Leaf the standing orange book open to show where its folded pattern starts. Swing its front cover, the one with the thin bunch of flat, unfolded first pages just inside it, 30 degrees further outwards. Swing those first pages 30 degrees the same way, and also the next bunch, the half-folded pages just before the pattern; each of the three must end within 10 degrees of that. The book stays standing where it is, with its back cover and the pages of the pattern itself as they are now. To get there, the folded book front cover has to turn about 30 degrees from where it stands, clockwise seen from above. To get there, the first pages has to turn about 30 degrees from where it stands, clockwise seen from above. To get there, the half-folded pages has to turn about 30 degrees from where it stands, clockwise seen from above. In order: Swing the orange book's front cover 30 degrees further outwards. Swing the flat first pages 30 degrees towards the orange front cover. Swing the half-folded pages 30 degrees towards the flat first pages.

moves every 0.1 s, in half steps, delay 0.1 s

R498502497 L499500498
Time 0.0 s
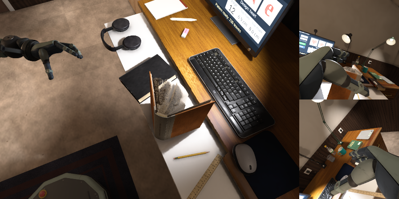C562 R506587234559517579573531439081t513490603i518589604m503590605r489590602e448558155 L432610341562517423423534446081t513510603i518411604m503411605r489410602e322640340

L516502494501498502500
L538506489504494507500
L563510482507490510500
L585510479508486512500e537426555
L595512477509486513500e551392565
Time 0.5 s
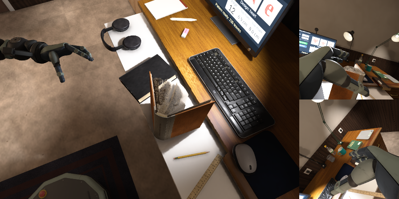C562 R506587234559517579573531439081t513490603i518589604m503590605r489590602e448558154 L442611339565523427424532443081t513510603i518411604m503411605r489410602e326635345

L596514474510486515500e564364563
L594512475510484515500
L595512477509482513500
L595512477509484513500e620364511
L597512476508486516500e630394492
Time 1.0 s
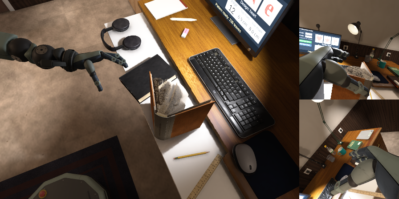C562 R506587234559517579573531439081t513490603i518589604m503590605r489590602e448558155 L469615333570538440429527435081t513510603i518411604m503410605r489410602e346598359

L597512473507484514500
L596510474509484513500
R497500499 L596510474510486515500
L594510475509486513500
L594512475509484513500
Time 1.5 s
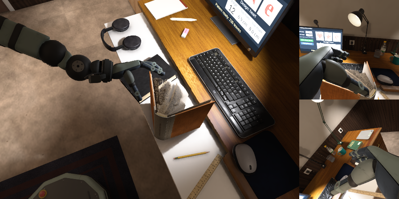C562 R507587234559517579573531439081t513490603i518589604m503590605r489590602e448558155 L497619327571552453435523428081t513510603i518411604m503410605r489410602e380576352

L595512477510484515500
L594516478509484513500
L593524481509486513500
L589532486509488513500
L586540488508488512500
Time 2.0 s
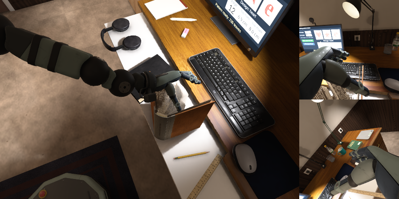C562 R507587234559517579573531439081t513490603i518589604m503590605r489590602e447558155 L524624321569565467442521421081t513510603i518411604m503410605r489410602e410573333

L575542490506488508500
L559536494504490507500
L535524498
hold
hold
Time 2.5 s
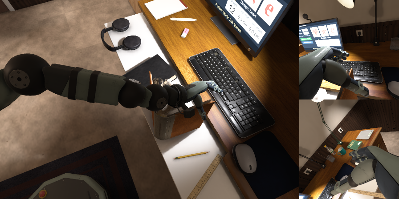C562 R507587234559517579573531439081t513490603i518589604m503590605r489590602e447558155 L541633319566571475447520418081t513510603i518411604m503410605r489410602e427586315

L495498503
hold
L497502499501500502500
L497502499
L496502498
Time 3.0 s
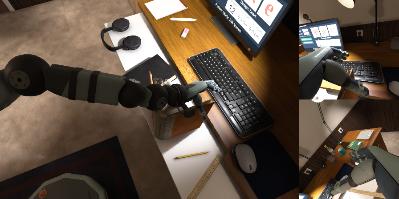C562 R507587234559517579573531439081t513490603i518589604m503590605r489590602e447558155 L541633319566571475447521418081t513510603i518411604m503410605r489410602e428586315

L494512492
L495520486
L499520484
L501514480
L505508475
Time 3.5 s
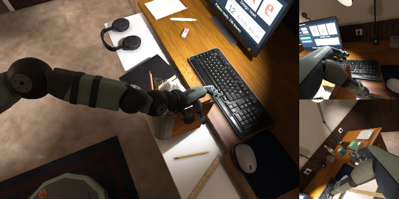C562 R507587234559517579573531439081t513490603i518589604m503590605r489590602e447558155 L541637316566571475447521418081t513510603i518411604m503410605r489410602e429587313

L506502469
L506500467500504500500
L505500465499508498500
L503500462499512498500
L501500458500512500500
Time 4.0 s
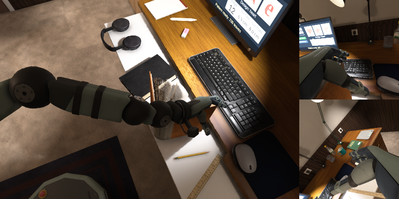C562 R507587234559517579573531439081t513490603i518589604m503590605r489590602e447558155 L543637306565571472443521421081t513510603i518411604m503410605r489409602e431589308

L499500455500512500500
L498500453500512500500
L494500458500510500500
L491500465500508500500
L492500474499506498500r501501500
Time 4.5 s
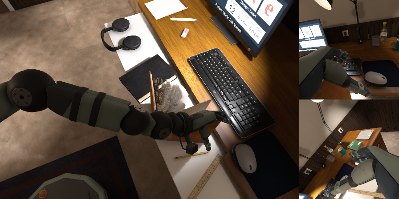C562 R507587234559517579573531439081t513490603i518589604m503590605r489590602e447558155 L543637295561571466435521426081t513510603i518411604m503410605r489409602e431588306

L494498484499506498500
L496484498
L497470517503500501500
L494466545508494497500r499500500
L494468569512492497500
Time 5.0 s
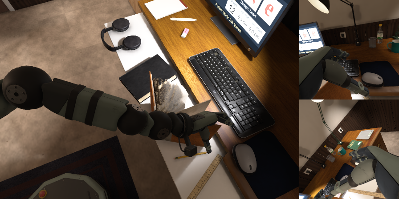C562 R507587234559517579573531439081t513490603i518589604m503590605r489590602e447558155 L543633294561571465434522428081t513510603i518411604m503410605r490410602e430585306

L492472578515492497500
L492476578515490497500
L492482578516490494500e493500522
L492488580517490493500e495504521
L492498580518488495500e497510514
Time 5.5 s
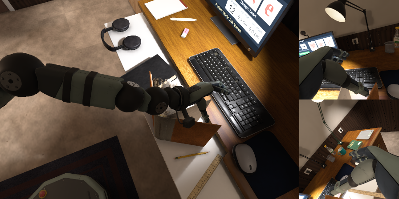C562 R507587234559517579573531439081t513490603i518589604m503590605r489590602e447558155 L542626316567572482442535427081t513510603i518411604m503410605r489410602e427582312

L492502580519486497500e501516512
L492508580519488497500e502520511
L493508572518490495500
L495506542
R497500499 L495502513503498498500
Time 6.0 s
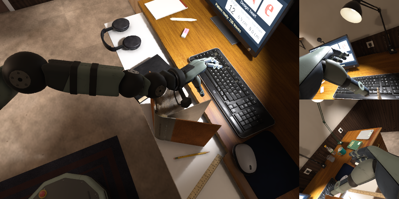C562 R507587234559517579573531439081t513490603i518589604m503590605r489590602e447558155 L541627337570571501451550428081t513510603i518411604m503410605r489410602e427585316

hold
L496500498
hold
hold
L494502499
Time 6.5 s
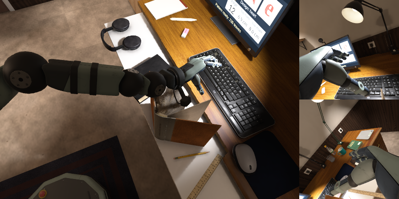C562 R507587234559517579573531439081t513490603i518589604m503590605r489590602e447558154 L541627338571571502452550428081t513510603i518411604m503410605r489410602e427586316

hold
hold
L496504501
L497518499
L499534496
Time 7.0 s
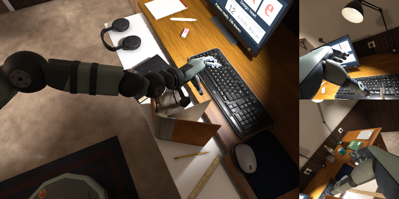C562 R507587234559517579573531439081t513490603i518589604m503590605r489590602e447558154 L540629338571571502452550428081t513510603i518411604m503410605r489410602e427586316

L502534492
L503526486
L504514481500502500500
L508506476500504500500
L510502472500506500500
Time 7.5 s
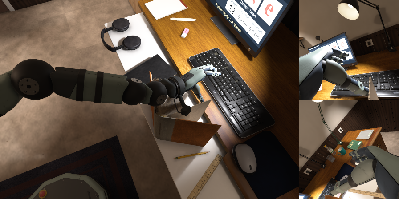C562 R507587234559517579573531439081t513490603i518589604m503590605r489590602e447558154 L542634334571571501451550429081t513510603i518411604m503410605r489410602e429590314

L510502469500510500500
L511500466500512500500
L508500466500510500500
L505500465500510500500
L503500464499510498500
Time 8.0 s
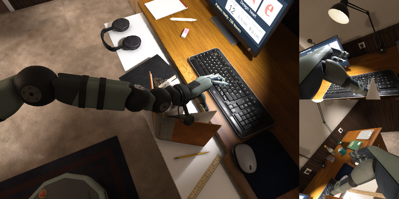C562 R507587234559517579573531439081t513490603i518589604m503590605r489590602e447558154 L546635324570571495444550434081t513510603i518411604m503410605r489410602e430592311

L500500471499508498500
L499500477500508500500
L497500485
L497498492500504500500
L497476499
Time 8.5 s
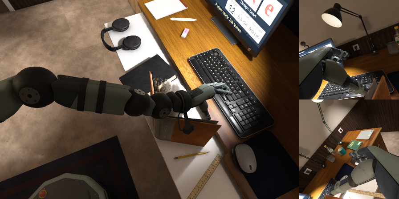C562 R507587234559517579573531439081t513490603i518589604m503590605r489590602e447558154 L546634318570571490440550438081t513510603i518411604m503410605r489410602e431591310

L492454513500498500500
L466456532500492500500
L438472551500486500500
L425484560499482498500
L423494561499482498500
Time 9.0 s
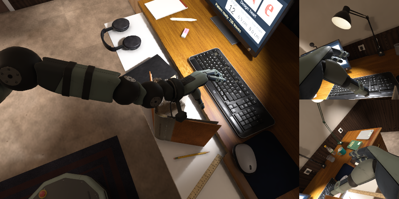C562 R507587234559517579573531439081t513490603i518589604m503590605r489590602e447558154 L538625326571571495445550434081t513510603i518411604m503410605r489410602e425580315

L425504560500482500500
L431510556501482502500
L456508535
hold
hold
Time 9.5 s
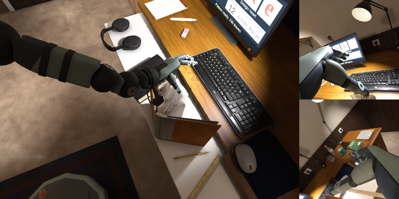C562 R507587234559517579573531439081t513490603i518589604m503590605r489590602e447558154 L522626339571571504454551427081t513510603i518411604m503410605r489410602e416572325

hold
hold
L497516499
L498530501
L498530501
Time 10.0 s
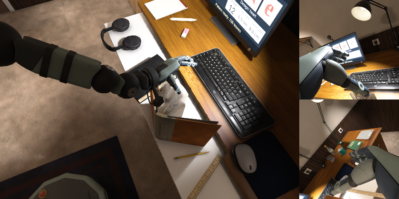C562 R507587234559517579573531439081t513490603i518589604m503590605r489590602e447558154 L522628339570571504454550427081t513510603i518411604m503410605r489410602e416573325

L498520501
L502510499
L506504494500504500500
L512504489500508500500
L520504487500510500500t498501499
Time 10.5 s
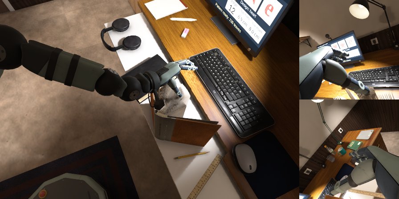C562 R506587234559517579573531439081t513490603i518589604m503590605r489590602e447558154 L524631338571571502452550428081t514510604i518411604m503410605r489410602e418575325

L522504483500512500500
L521504481500512500500
L518504480500512500500t497501500
L517502482502512499500
L512502485502508499500
